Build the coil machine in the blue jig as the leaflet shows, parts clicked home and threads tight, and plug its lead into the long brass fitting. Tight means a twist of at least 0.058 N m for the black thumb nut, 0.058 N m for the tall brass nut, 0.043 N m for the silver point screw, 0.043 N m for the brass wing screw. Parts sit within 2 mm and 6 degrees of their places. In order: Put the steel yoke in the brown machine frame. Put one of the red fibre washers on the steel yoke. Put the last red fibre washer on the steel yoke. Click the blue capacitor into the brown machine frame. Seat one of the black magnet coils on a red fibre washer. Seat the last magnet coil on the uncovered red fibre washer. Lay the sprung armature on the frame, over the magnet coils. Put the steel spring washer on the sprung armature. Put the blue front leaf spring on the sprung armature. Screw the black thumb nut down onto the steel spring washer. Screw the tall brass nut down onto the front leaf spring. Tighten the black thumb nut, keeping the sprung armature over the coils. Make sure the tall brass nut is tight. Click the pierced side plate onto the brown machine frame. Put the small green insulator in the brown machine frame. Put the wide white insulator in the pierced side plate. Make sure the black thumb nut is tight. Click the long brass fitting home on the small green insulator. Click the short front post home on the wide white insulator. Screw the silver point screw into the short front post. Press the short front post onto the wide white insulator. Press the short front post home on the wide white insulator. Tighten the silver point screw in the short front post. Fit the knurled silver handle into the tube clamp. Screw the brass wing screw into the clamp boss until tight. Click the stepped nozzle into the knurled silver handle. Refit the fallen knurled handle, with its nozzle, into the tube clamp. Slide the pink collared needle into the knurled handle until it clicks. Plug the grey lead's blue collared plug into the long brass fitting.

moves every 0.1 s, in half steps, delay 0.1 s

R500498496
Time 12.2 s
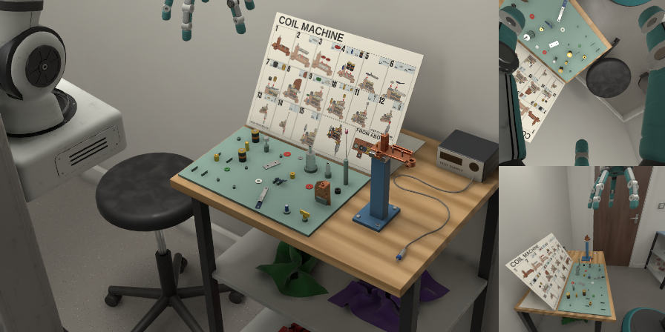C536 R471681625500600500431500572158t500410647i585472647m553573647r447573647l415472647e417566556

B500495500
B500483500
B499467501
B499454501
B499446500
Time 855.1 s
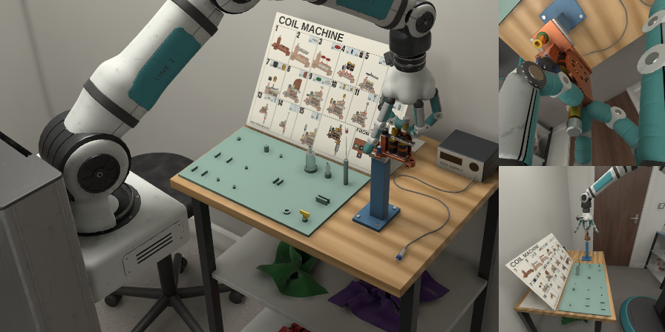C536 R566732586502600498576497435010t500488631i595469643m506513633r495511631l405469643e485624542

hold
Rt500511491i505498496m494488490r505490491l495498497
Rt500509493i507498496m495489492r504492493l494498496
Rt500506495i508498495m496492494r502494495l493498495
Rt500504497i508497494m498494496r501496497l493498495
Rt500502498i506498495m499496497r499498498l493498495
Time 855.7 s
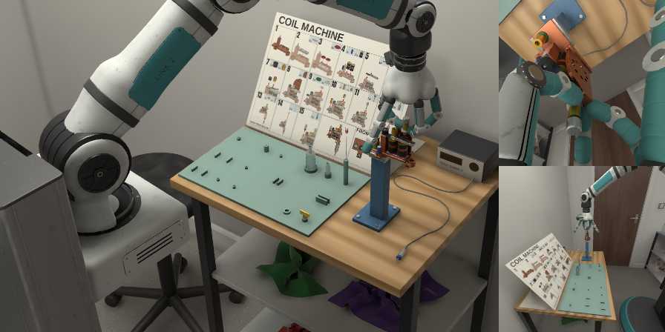C536 R566732586502600498575497434010t500487631i601468640m506512633r494511632l401468641e485624541

R500496498i505498496m500496497l492498494
Ri502499498r500498498l493498495
hold
Ri501500499m499496498
Ri501500499
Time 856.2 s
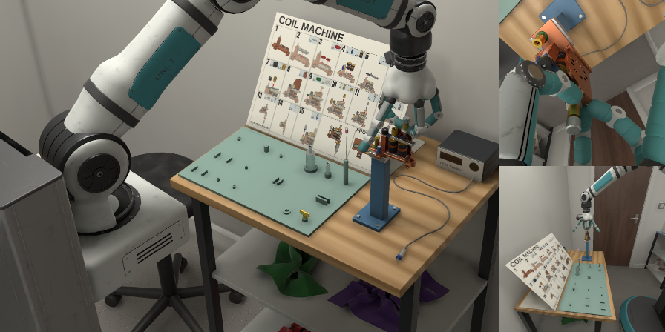C536 R566732586503600498575497434011t500487632i605466636m507512633r494511632l393465634e485624541

Rt500502499m499498499
Rt500501499i499500500m500499499r500499499
Rt500499500i499500501m500501500r500501500l501500501
hold
R498498500t500499500m501501500r499501500
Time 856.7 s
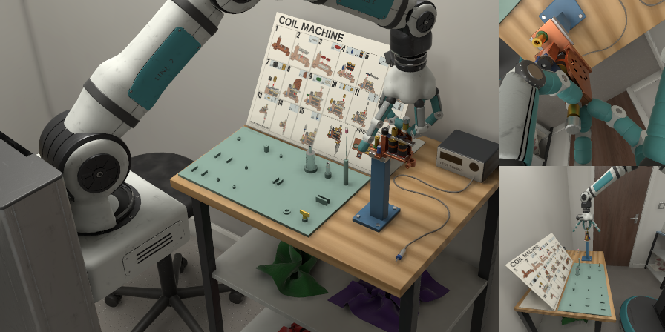C536 R567732586503600498575497434012t500486632i605466635m508512633r494512632l392465634e485624541

Rt500499500m501501500
Rt500497500m502503500r498502500
Rt500496499r498502499
Rr498502499
Rt500497500r499501500
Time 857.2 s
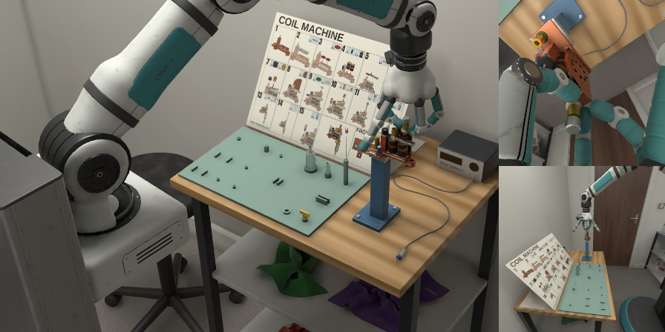C536 R567732586503600498575497434019t500482631i605466636m510515633r492514632l393465635e485624542

hold
hold
R498492496
R498482494t500500501
R495468492t500501501i503499498r499500500l498499498
R491456491502498502500i505498496m501500500l496499496
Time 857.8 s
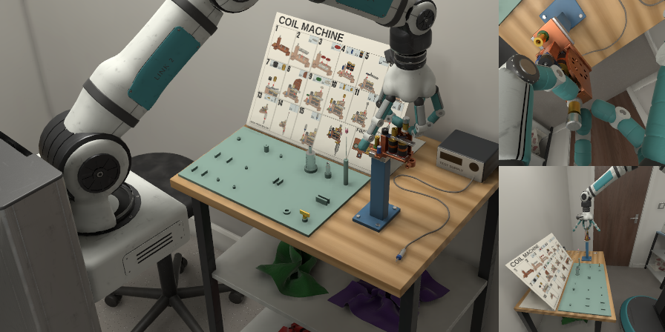C536 R566729586503600498575497434021t500480632i605466636m510516633r491515632l393465634e484623541

R492440493502498504500i506498495
R492436493i504499496r499500500
R496456496500500502500i503499497l498499498
Ri503499497
hold
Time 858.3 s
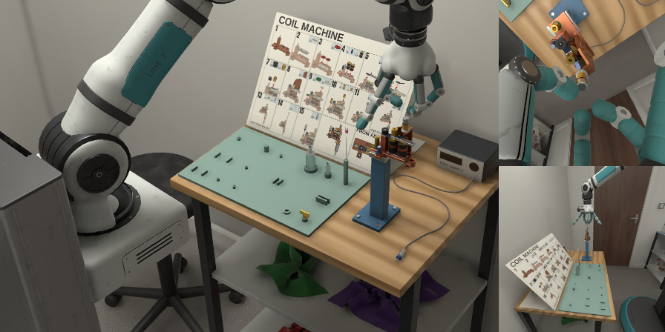C536 R565717584501600499576499435021t500481632i609464632m511516633r490515632l393465635e481619538

Rl497499497
Rt500500501r499501501l495499496
Rt500491507m505506506r494507507
Rt500472515m518524515r482525516l496499496
Rt500449516m533544516r468545516l496498496
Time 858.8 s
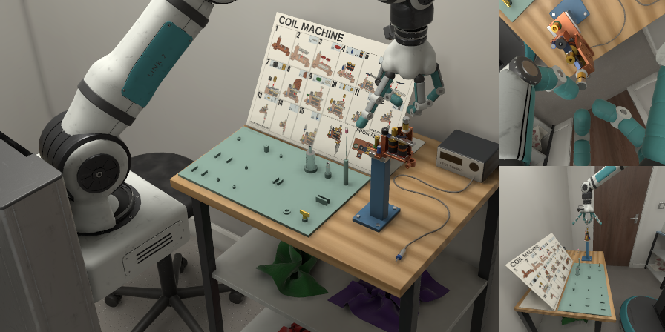C536 R565717584500600499576499435030t500477637i611464631m513519636r486518636l391465632e481619538

Rt500441507m534546508r467546508
Rt500457499m524533499r476532499
Rt500477496m514519496r486519496
Rr493509497
hold
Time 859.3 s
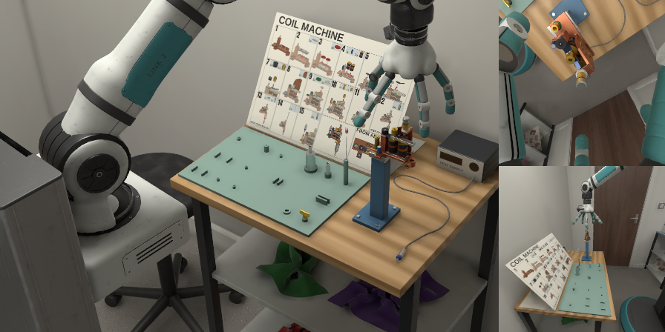C536 R565717584500600499576499435158t500411647i611464630m551570648r449570648l388463630e481619538

Rt500501500i501500499r499501499
Rt500511500m498497500r502497500
R498502498t500514500m495494500r504494500
R498504498m494492500r506492500
R498506498t500507499m494492499r506492499
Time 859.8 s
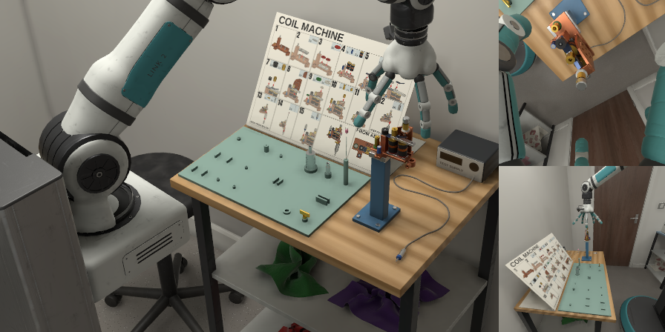C536 R565718584500600499576499435148t500422647i610464632m549568647r451568647l388463630e481619538

R500506498t500505500m494492499r506492500
R500506498t500504500m494492499r506492500
R500504498t500504500m494492500r506491500
R498504498t500505500m494491500r507491500
R498504498t500506500m493491500r507491500
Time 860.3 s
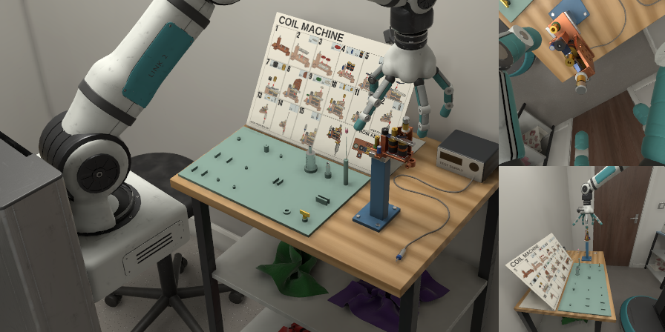C536 R565719585500600499576499435124t500429647i610464632m541557646r459556647l388463630e481619539

Rt500507500m493491500r507491500
Rt500508500m493491500r507490500
Rt500508500m493490500r507490500
Rt500508500m493490500r507490500
Rt500507500m493490500r507490500
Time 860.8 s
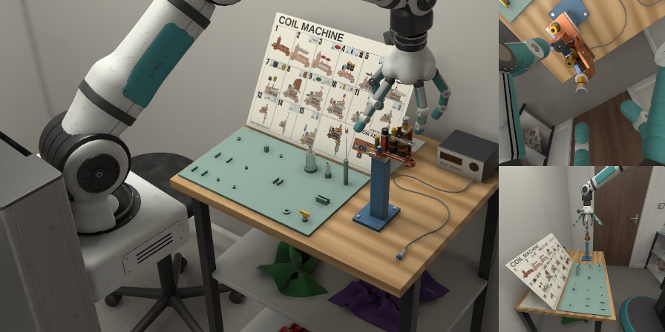C536 R565720585500600499576499435095t500440647i610464632m531543647r469542647l388463630e482619539

Rt500508500m493490500r507490500
Rt500510500m493490500r507490500
Rt500511500m493490500r507491500
Rt500511500m493491500r507491500
Rt500511500m493490500r507490500
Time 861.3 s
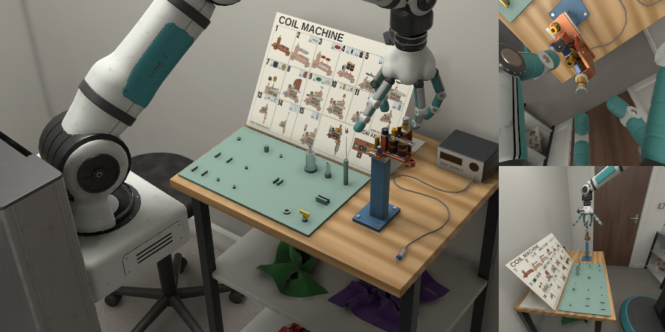C536 R565720585500600499576499435059t500455647i610464632m520527647r480527647l388463630e482619539

Rt500511500m493490500r507490500
Rt500511500m497495500r503495500
Rt500511500m497495500r503495500
Rt500511500m498497500
Rt500507499m499499499r502498499
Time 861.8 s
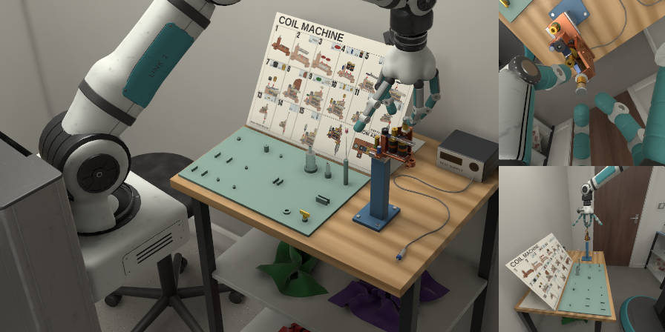C536 R565720585500600499576499435031t500472647i610464632m513517647r487517647l388463630e482619539

Rt500506497i501500499m495494497r505494497l501501501
Rt500502500i502499498m499499500r501499500l499500499
R498508496t500503501l499500499
R498522496i503499497r499502501
R498528498t500501499m499498499r501499499l500500501
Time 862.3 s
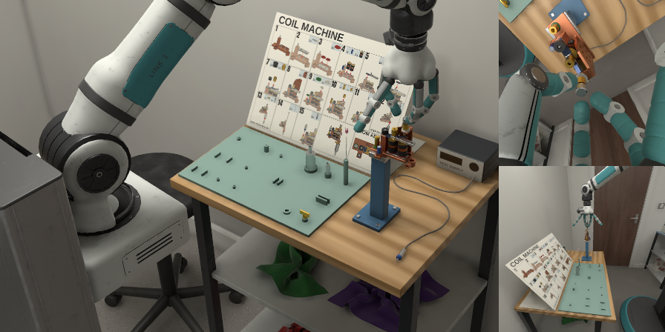C536 R565721584501600499576499435021t500479646i610464631m511514646r490514646l387463629e482620539

R498520498t500501500m500501500r500501500l500500501
R498510498i503499497m500501500
hold
Rl499500499
hold
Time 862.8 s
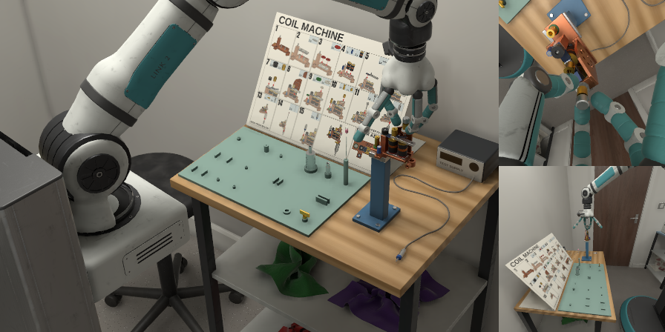C536 R565726584500600499576499435021t500481647i612464630m511515647r490515647l388464630e483621539

Ri501500499r500499500
Rt500504500m498497500r502497500
Rt500505500m497496500r503496500
Rt500505500m497496500r503496500
Rt500505500m497495500r503495500
Rt500505500m497495500r503495500
Rt500505500m497495500r503495500
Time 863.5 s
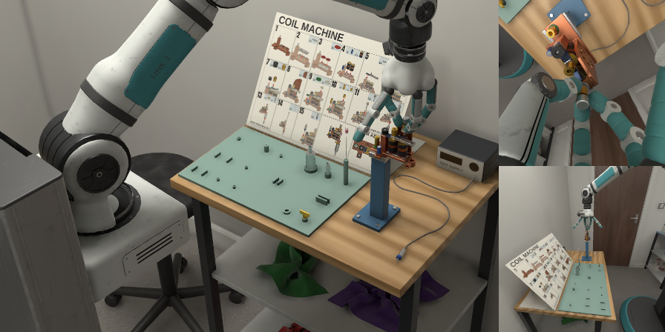C536 R565725584500600499576499435011t500487647i610464631m508511647r492511647l387464629e483621539

Rt500504498m497496498r503497498
Rt500510493i499500500m494492493r506492493l504501504
Rt500516488i497501503m491487489r509488489l506502505
Rt500518488i494502505m491487489r510488490
Rt500517489i495502504r509489491l506502505
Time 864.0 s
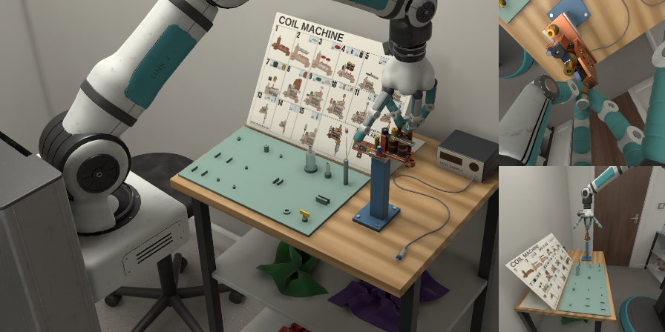C536 R565726584500600499576499435006t500489646i607465634m506510646r494508646l391465633e483621539

Rt500512493i495502504m495490494r505493495l506502505
Ri495502504l506502505
Ri495501503l506502504
Ri498500502l506502504
R498496498l506502504
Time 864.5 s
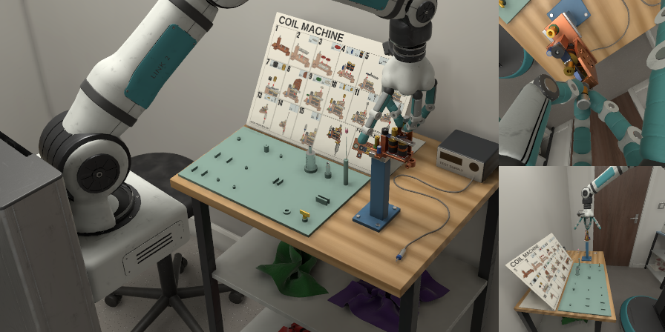C536 R565725584500600499576499435006t500489646i599468640m506510647r494508646l400468639e483621539

Ri497501502l506502504
R498494498
hold
hold
hold
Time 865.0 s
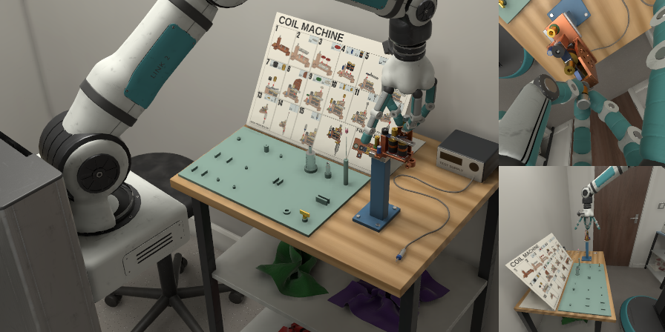C536 R565725584501600499576499435006t500489646i596469642m506510647r494508646l407470644e483621539

R498500498
R498502498m495489493r504492495l499500499
R498502498
R498502498
R498502498l502500501
hold
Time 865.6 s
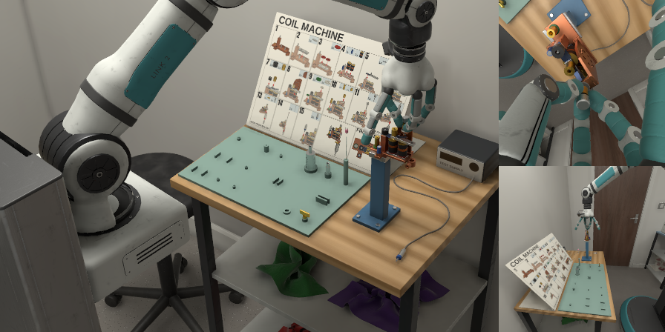C536 R564726584500600499576499435006t500489646i596469642m507510646r494508646l406470643e483621539

hold
R498500498t500513492m495488493r505492495
R498502498m494487492r506491494
R498504498t500514491
R498506498t500516490m493486491r507490493
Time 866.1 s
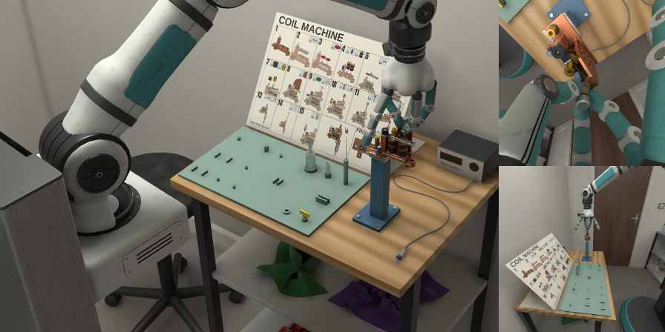C536 R564726584501600499576499435006t500489646i596469642m507510646r494508646l408470644e483621539

Rt500517489m492484490r508488492
Rt500519487m491483488r509487490
Rr508487491
hold
hold
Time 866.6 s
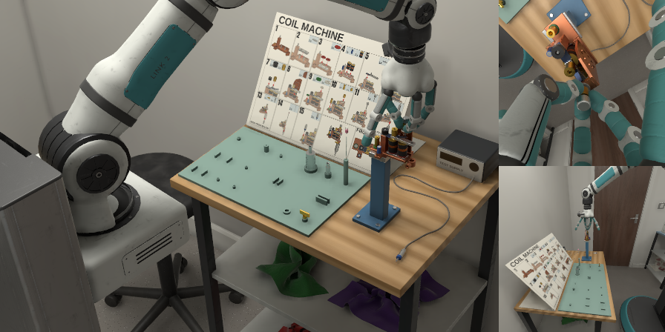C536 R564726584501600499576499435005t500490646i596469642m507509646r495508646l408470644e483621539

R500506498
R500508498
R498508498
R498510498
hold
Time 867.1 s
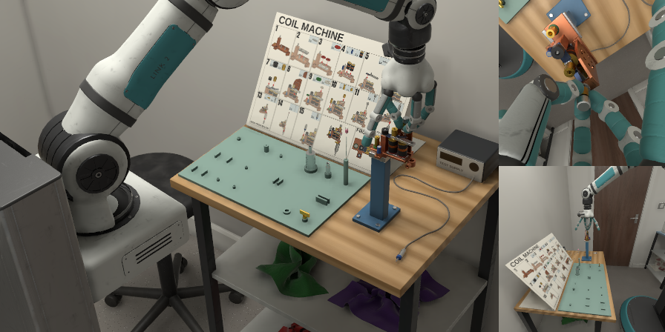C536 R565726584501600499576499435005t500490646i596469642m506509646r495508646l408470644e483621540

hold
R498510498
R498512498
R498514498
R498516498
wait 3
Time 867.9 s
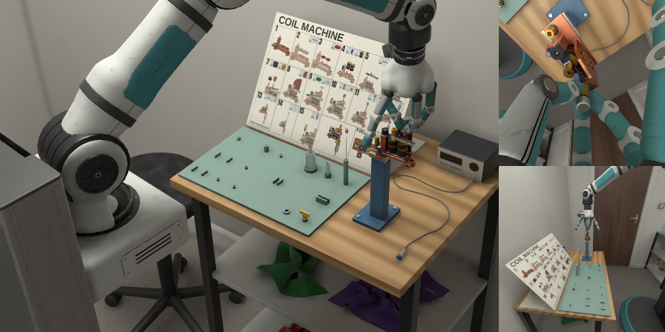C536 R565727584501600500576499435005t500489646i596469642m506509646r495508646l408470644e483622540

R498516498
R498518498t501519488m493482489r507487492
Rm490485490r510486490
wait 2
R498514498
R498510498
R498506500
R498502500
R498500498
R498498498
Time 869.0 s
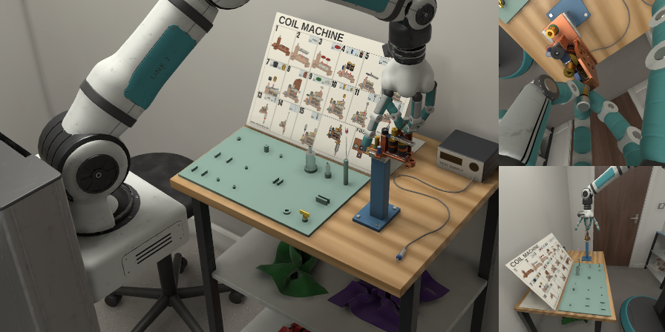C536 R565726584501600499576499435005t500490646i596469642m506510646r495508646l408470644e483621540

hold
Rm490484488r509485489
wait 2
R500496498
R500494498
Rt500516489m492485489r508487490
R498494498t500513492m494488492r507490492l501501500
Rt500515490m493486490r508488491
Rt500517489m491485489r508487490
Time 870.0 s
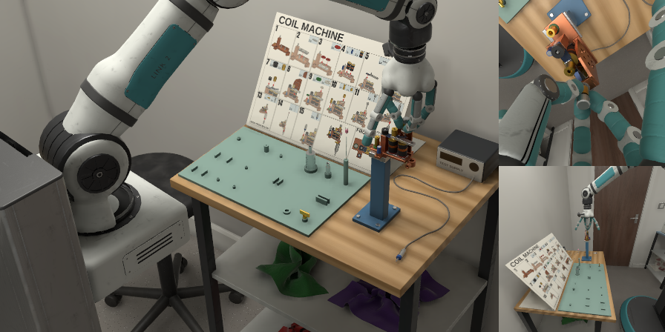C536 R564726584500600499576499435005t500489646i596469642m506510646r495508646l410471645e483621539

Rt500519488m490483488r509486489l502500501
R498496498
R498498498
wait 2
Rt500510494m495491494r505493495
Rt500499500m500499500r500499500
Rm500501500r500501500
Rr499500500
Rt500500499m500500499r500500499
Rt500499499m500500499r499501499
Rt500495499i501500499m503503499r497504499l498499499
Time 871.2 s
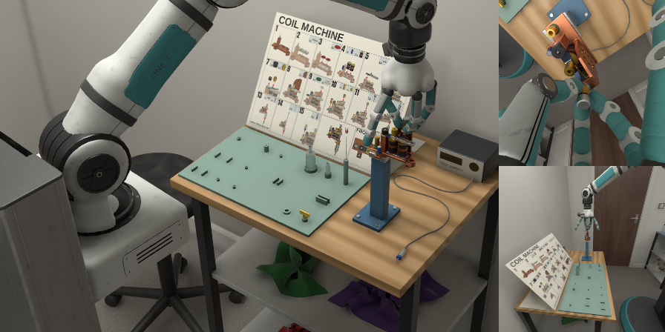C536 R564726584501600499576499435010t500487646i596469642m508512647r494510646l411471646e483621539

Rt500494500i509497494m503504499r496505500l487496493
Rt500496501i513496491m503503500l484495490
Ri513496490l484495489
Ri509497493l487496490
Ri506498494l491497493
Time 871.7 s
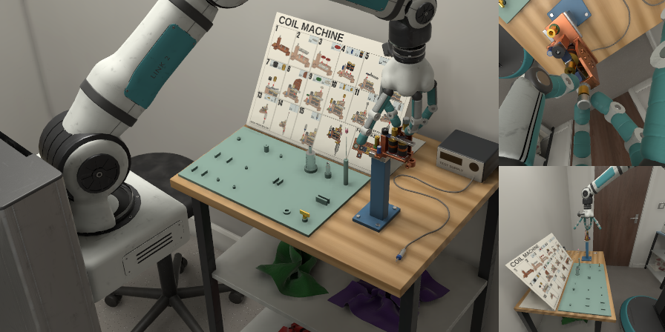C536 R564726584500600499576499435020t500482647i607465634m511515646r490515646l395466636e483621539

Ri504499496
Rl498500498
Rl499500499
R500494498l499500499
R500486498l497499497
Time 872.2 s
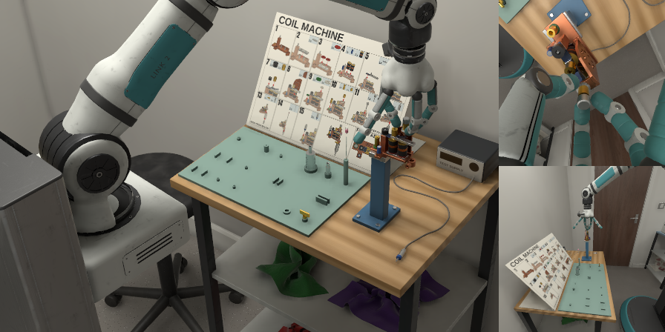C536 R564726584500600499576499435021t500482647i612464630m511515646r490515646l389464631e483621539

R500482498
R498484498
R498490498
hold
hold
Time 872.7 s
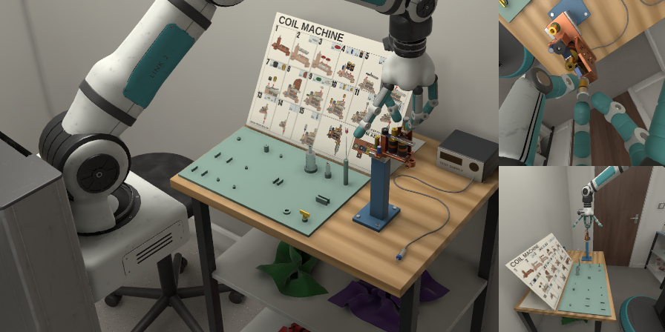C536 R565723584501600499576499435021t500482647i612464630m511515646r490515646l388464630e482620539

hold
R500498500
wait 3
R500498498t500504500m498497500r501498500l499500499
Rt500506500m497496500r502496500
hold
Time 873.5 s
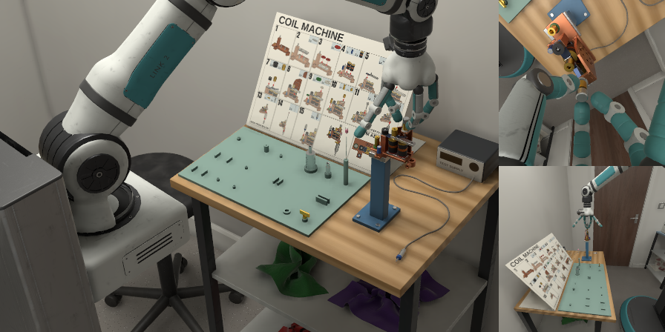C536 R565723584500600499576499435016t500485647i612464630m510513647r490513646l389464631e482620539

Rt500506500m497496500r503496500l498499498
Rt500501499m497496500r503496500
Rt500500499m497496500r503496500
Rt500506497m498497498r502498498
Rt500515493i497501503m494492494r506493494l501501501
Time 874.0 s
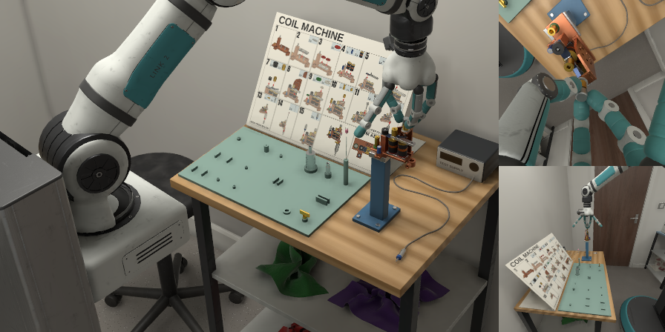C536 R565723584501600499576499435009t500486647i612464630m507510648r492509647l388464630e482620539

Rt500522487i494502505m491488489r509488490l505502504
Rt500523485m489485488r510486489l507502506
R500498498t500521486i494502505l507502506
Ri494502505l504501503
Ri494502504l503501502
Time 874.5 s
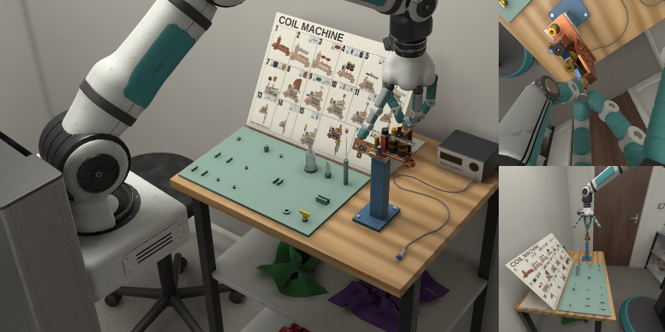C536 R565723584500600499576499435007t500489647i605466636m507510646r493509646l398467638e482620539

Ri494502504
Ri493502504l503501502
R500498498500504500500i493502504l504501502
R498498498500508500500i493502504l504501502
R498498498500516500500i493502504l503501502
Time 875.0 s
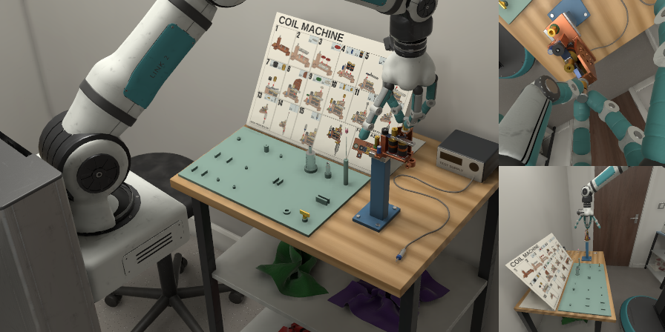C536 R565723585500600499575499434007t500489647i596469642m507510646r493509646l402468641e482621539

R498498498500526500500l504502502
R498498498500524500500
hold
R500498498502504500500t500520487l503501501
Rm488486488l504501502
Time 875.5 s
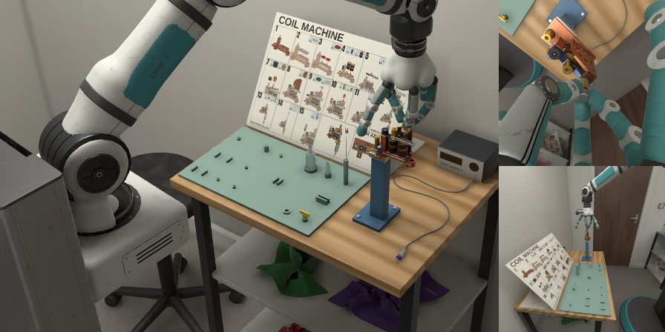C536 R565723584500600499564500423007t500489647i590471645m508509646r494510646l408470644e482620539

hold
R498498498500508500500
R498498498500524500500
R498498498500526500500
hold
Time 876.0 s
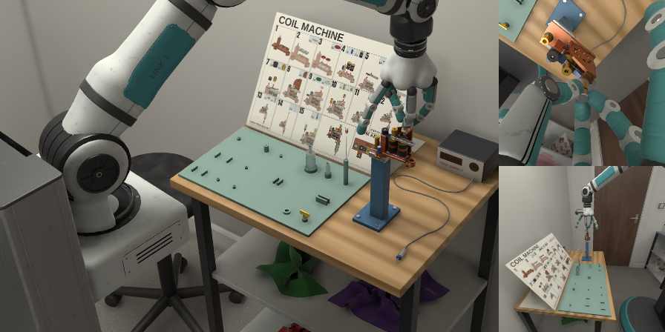C536 R565723584500600500555500417007t500489647i590471645m508509646r494510646l411471645e482620539

hold
Ri499500500m486486488
hold
R498498498500510500500
R498498498500524500500
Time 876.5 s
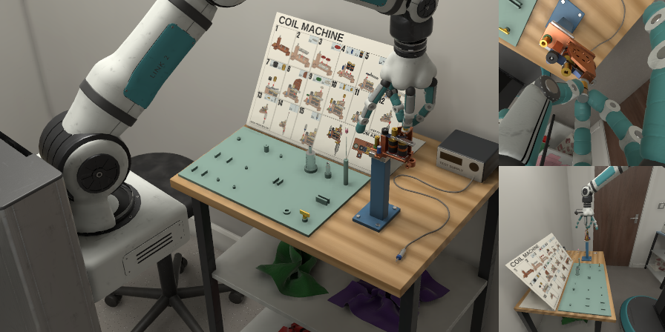C536 R564723584500600500550500414007t500489647i589471645m508509646r494510646l411471645e482620539

R498498498500526500500
hold
Rt501520487r507484489
hold
hold
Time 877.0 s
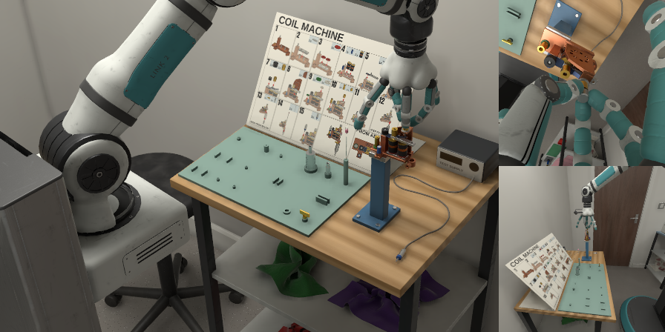C536 R564723585500600500540500408007t500489647i589471645m508509646r494510646l411471645e482620539

R498498498500508500500
R498498498500516500500t501520487m485487487
Rt501520487
Rt501520487
Rt501520488
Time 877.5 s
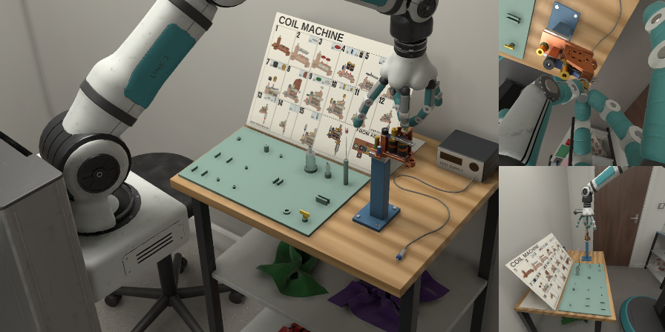C536 R565723585500600500534500406007t500489647i589471645m508509646r494510646l411471645e482620539

Rt501520488
R498498496500502498500t501519488m484487488
R498498496500510498500t502519487
R498498496500514500500t502520487
R500498498498510502500t502519487r507484490
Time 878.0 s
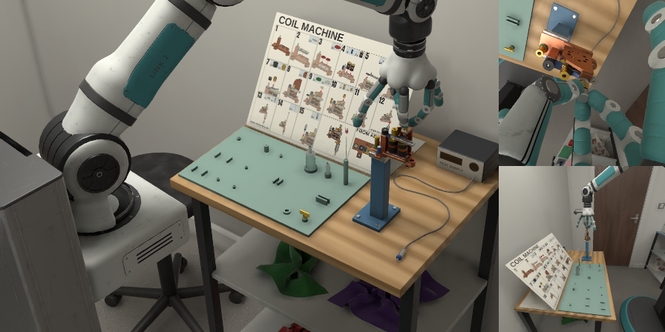C536 R564723585501600500530500405007t500489647i589471645m508510646r494510646l411471645e482620539

Rt502519487m484486487
R498498496500502500500t502519487
Rt502519487r507484489
Rt502519487
R498498498500502500500t502519487
